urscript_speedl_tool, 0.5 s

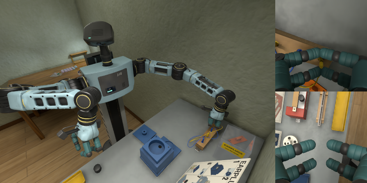R -233 435 266, -25 93 -28, -75 0 66, 15, tips 19 -16 109, 19 16 109, -19 16 109, -19 -16 109. L 416 637 541, -1 99 10, 47 -8 88, 0, tips 19 4 110, 19 -7 111, -19 -6 110, -19 7 109. Base. Camera 697, -4 55 83, 100 8 0

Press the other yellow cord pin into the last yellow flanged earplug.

speedl(in_tool([0.000, 0.000, 0.000, 0.00, 0.00, 0.00]), a=5) # right
rq_move(219) # right
set_thumb([0.000, 0.000, 0.000]) # right
set_index([0.000, 0.000, 0.000]) # right
set_middle([0.000, 0.000, 0.000]) # right
set_ring([0.000, 0.000, 0.000]) # right
speedl(in_tool([-0.001, 0.001, 0.003, 0.00, 0.00, 0.00]), a=5) # left
rq_move(255) # left
set_thumb([0.000, 0.000, 0.000]) # left
set_index([0.000, 0.000, 0.000]) # left
set_middle([0.000, 0.000, 0.000]) # left
set_ring([0.000, 0.000, 0.000]) # left
set_base([0.000, 0.000, 0.000])
